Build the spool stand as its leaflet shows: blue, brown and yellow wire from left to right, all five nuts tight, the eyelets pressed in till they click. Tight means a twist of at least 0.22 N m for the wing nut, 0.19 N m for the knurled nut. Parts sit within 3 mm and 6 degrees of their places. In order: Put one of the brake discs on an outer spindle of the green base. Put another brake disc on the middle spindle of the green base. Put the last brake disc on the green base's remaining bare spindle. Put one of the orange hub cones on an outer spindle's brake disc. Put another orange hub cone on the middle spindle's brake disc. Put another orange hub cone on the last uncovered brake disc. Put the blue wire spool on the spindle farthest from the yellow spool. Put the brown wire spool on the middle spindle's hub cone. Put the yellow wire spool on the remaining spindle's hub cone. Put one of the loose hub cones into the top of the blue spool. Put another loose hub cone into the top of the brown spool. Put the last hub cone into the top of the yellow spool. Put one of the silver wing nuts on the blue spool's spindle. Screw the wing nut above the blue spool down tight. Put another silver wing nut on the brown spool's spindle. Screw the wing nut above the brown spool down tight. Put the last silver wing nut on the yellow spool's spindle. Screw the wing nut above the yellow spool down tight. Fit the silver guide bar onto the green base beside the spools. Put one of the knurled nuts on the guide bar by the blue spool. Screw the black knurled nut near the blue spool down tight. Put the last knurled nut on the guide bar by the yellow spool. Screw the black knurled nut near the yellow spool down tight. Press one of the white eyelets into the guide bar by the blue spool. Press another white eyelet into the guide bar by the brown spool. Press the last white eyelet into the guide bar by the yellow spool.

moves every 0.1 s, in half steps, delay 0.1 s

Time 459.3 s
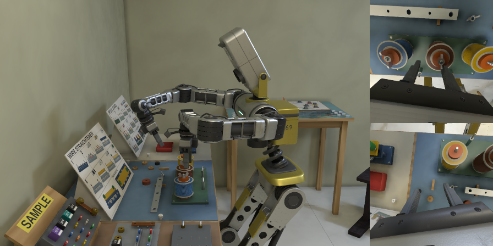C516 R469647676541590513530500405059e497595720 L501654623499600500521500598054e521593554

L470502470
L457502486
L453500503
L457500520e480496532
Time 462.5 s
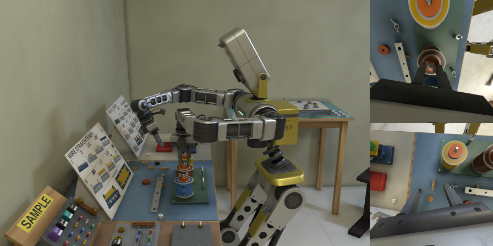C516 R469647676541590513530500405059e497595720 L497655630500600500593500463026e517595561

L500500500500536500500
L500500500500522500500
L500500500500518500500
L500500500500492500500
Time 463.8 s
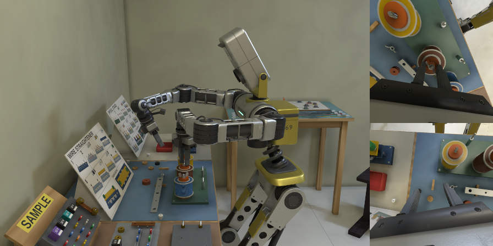C516 R469647676541590513530500405059e497595720 L497655630500600500563500422026e517596561

L500500500500546500500
L500500500500546500500
L500500500500546500500
L500500500500548500500
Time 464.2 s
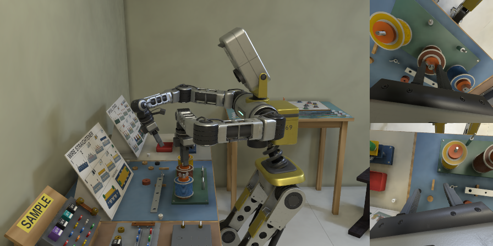C516 R469647676541590513530500405059e497595720 L497655630500600500533500406026e517597561

L500500500500546500500
L500500500500536500500
L500500500500524500500
L500500500500518500500
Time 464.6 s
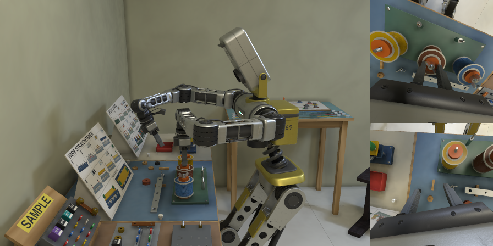C516 R469647676541590513530500405059e497595720 L497655630500600500505500400027e517598560

L500500500500496500500
hold
hold
L500500500500502500500
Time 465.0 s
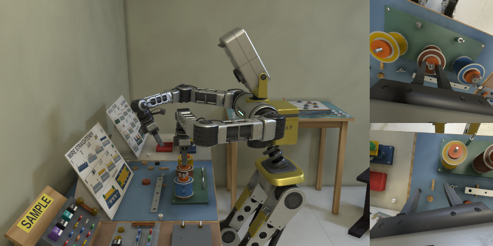C516 R469647676541590513530500405059e497595720 L497655630500600500506500400026e517598560

hold
L500500500500500500512
hold
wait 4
R500484497e502482496 L502470499500494497500
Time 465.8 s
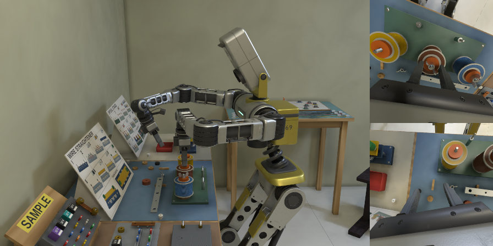C516 R469647676541590513530500405059e497595720 L497655630500600500506500400038e517598560

R501474492e501470489 L501440494500488497500
R504492476 L497420484501478494500
R505522459500498500500 L494414471502468490500
R506552445 L491420452503464487500
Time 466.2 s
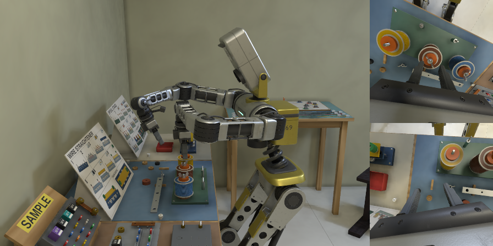C516 R469644673540591513530500405059e497591718 L497644629502600501515500401038e518593559

R508570438500498500500 L489430437502464490500
R510582440 L484442425502466490500
R508582447500498500500 L482454416504466489500
R505568465 L481466412505464491500
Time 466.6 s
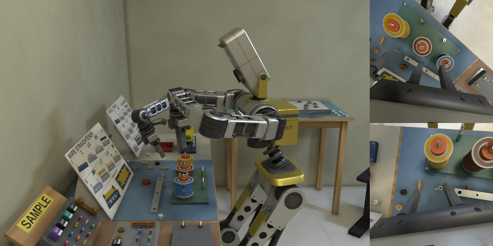C516 R471658661541590514531500405059e495599708 L495628616510599505540500409038e524588551

R502550483 L481478409505464491500e541498453
R501528494 L480486407505466491500e541502455
L478492409505466493500e536508462
L479500406505464493500e534512466
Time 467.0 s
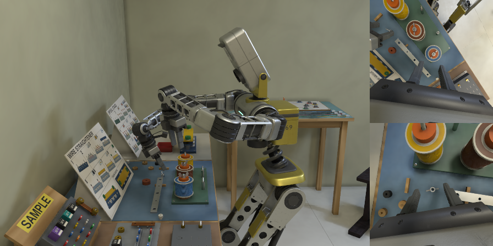C516 R471669656541590514532500405059e495605702 L490622596515598512563500422038e532588541

L479504406508464494497e534512469
L478510409508466494500e532512473
L478516409508466494500
L477524410508466494500
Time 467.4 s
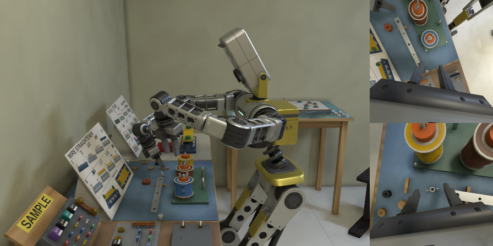C516 R471669656541590514532500405059e495605702 L486623578515597521579501439035e540590534

L478530411507464496500
L478536414509464498500
L478542417509466498500
L478554424509466498500
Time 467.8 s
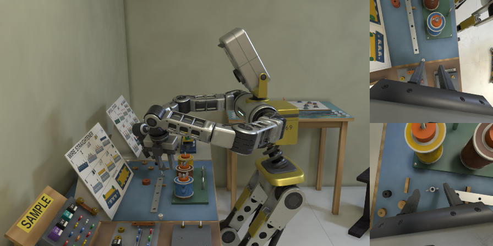C516 R471669656541590514532500405059e495605702 L481629557512594532594500465035e544594530

L482562434509466498500
L487566453509468498500
L491560474507474499500
L497536490503486500500
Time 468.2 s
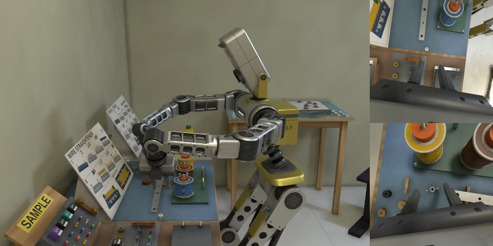C516 R471669656541590514532500405059e495605702 L477642543504591541599500490035e546600529

L497512497
hold
hold
R500520500498502501500
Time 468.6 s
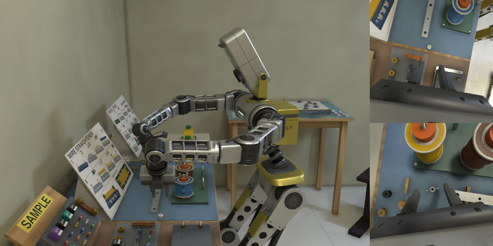C516 R471669656541590514532500405059e495605702 L476647541502591542600500496035e547602528

R498540501498504501500
R498544501
R499536498
R502520499
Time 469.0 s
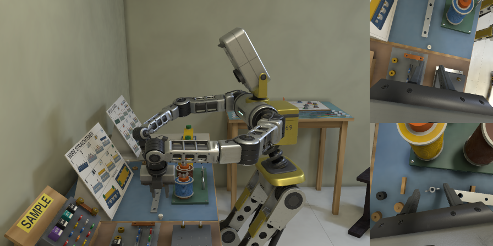C516 R471675656541591513530500405059e495609702 L476647541502591542600500496035e547602528

R500506500
hold
R500500500501500502473
hold
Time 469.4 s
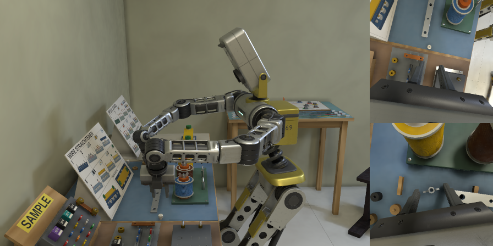C516 R471678656540591513530500405059e495610701 L476647541502591542600500496035e547602528

hold
hold
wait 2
R501472502
R503444503500496500500
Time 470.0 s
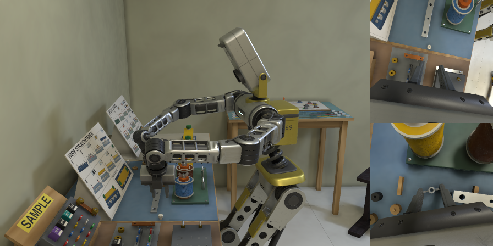C516 R471678656540591513530500405040e495610701 L476647541502591542600500496035e547602528

R510420502499492498500e496450517
R524410504500490497500
R538410508502490499500
R553416510500490500500
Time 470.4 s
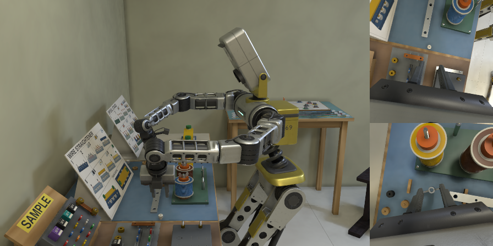C516 R474663657539591515535500406040e495600705 L476647541502591542600500496035e547602528

R567428515499490498500
R577440517500488497500
R579462517502490499500
R574482514502492499500e510480534
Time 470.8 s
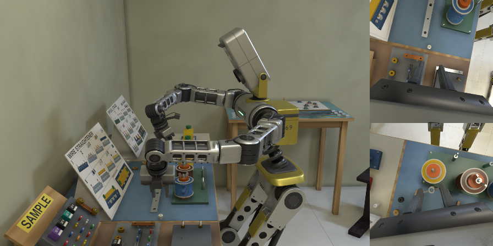C516 R487647660538591518543500410040e496592715 L476647541502591542600500496035e547602528

R550504507500494497500
R524520504
R508520501
hold
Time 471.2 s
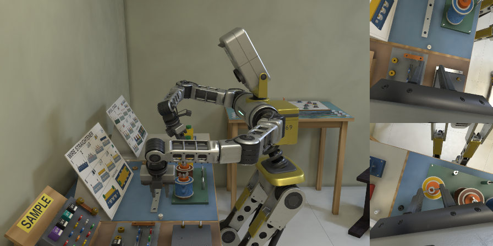C516 R498646662537591520547500412040e497590720 L477647541502591542600500496035e547602528

hold
hold
R500506500
R500512500
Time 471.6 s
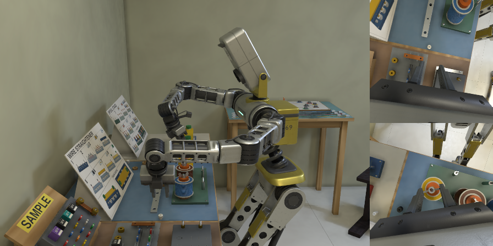C516 R499647662538590520547500411040e497591720 L476647541502591542600500496035e547602528

R500514500
R500514500498498501500
R500514500
R500512500500500500500
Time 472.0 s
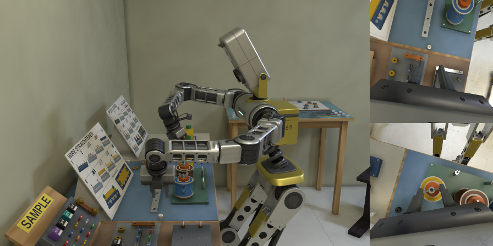C516 R499651662537591520547500412040e497592720 L476647541502591542600500496035e547602528

hold
hold
R500500500
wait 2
R500504500
R500508500500500500515
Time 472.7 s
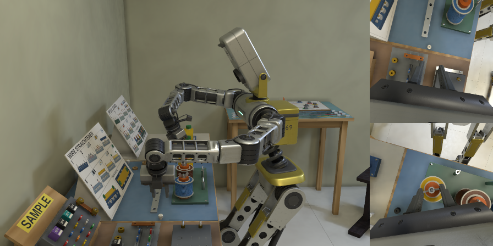C516 R499652662537591520547500412040e497593720 L476647541502591542600500496035e547602528

R500506500500500500513
hold
hold
R496500498500500503500
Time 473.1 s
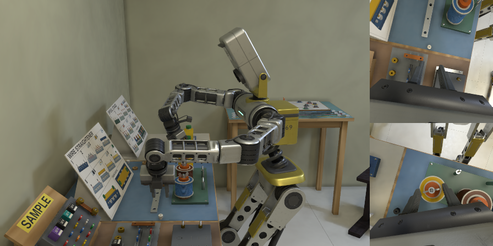C516 R499653662537591520547500412053e497593720 L476647541502591542600500496035e547602528

R482500491492500515500
R470502486486500527500
R459500495483500533500
R455500509481500534500
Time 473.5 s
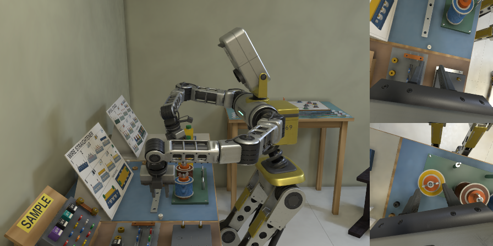C516 R494653660525596514547500412053e497592721 L476647541502591542600500496035e547602528

R463500528480500535500
R481500542483500533500
R500500547490500519500
R519500544e528494552
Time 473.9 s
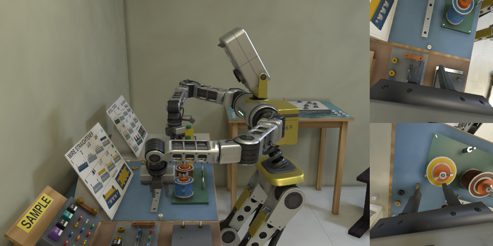C516 R488653665503600502547500412053e502591734 L476647541502591542600500496035e547602528

R532500536
R540500524500500500500
R546502511
R543500495
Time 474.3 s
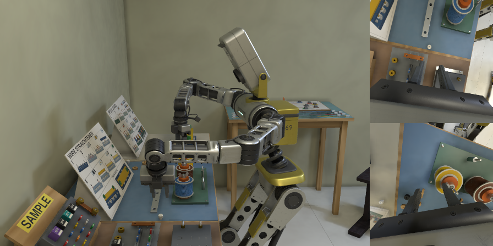C516 R493653673500600500547500412053e507590743 L476647541502591542600500496035e547602528

R529500476
R513500463
R495502460
R476500462
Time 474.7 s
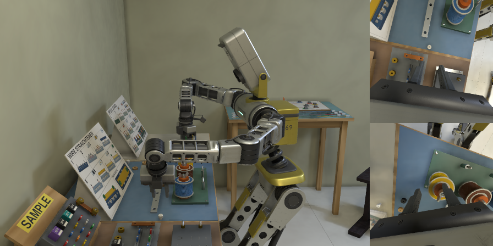C516 R500653668500600500547500412053e506590741 L476647541502591542600500496035e547602528

R463500474
R453500487
R457500507
R470500523
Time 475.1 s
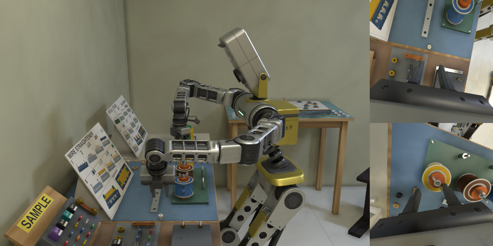C516 R492653664501600500547500412054e503591735 L476647541502591542600500496035e547602528

R487502534
R503502541e521496537
R525502539
R539500528
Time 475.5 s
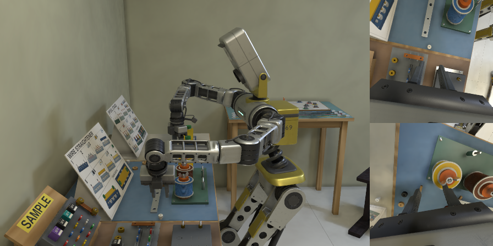C516 R490653671500600499547499412054e505591740 L476647541502591542600500496035e547602528

R546500511
R543500493
R529500476
R515502464
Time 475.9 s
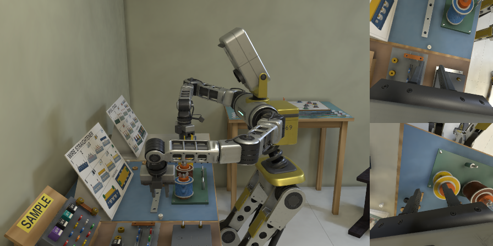C516 R499653672500600500547500412053e507591744 L476647541502591542600500496035e547602528

R495502460
R476500462
R463500474
R453500487
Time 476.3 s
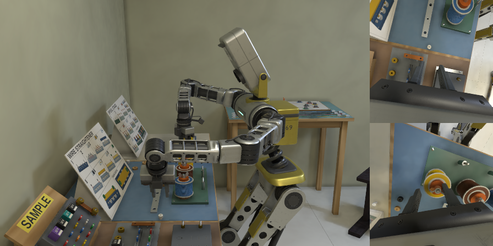C516 R497654665500600500547500412053e503590737 L477647541502591542600500496035e547602528

R458500506
R470500523
R487500534e515496527
R503500541
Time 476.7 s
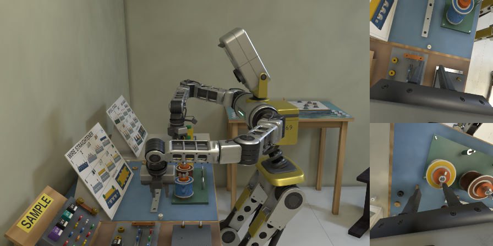C516 R489654666501600500547499412054e503591736 L477647541502591542600500496035e547602528

R524500538
R539500528
R546502511
R543502495
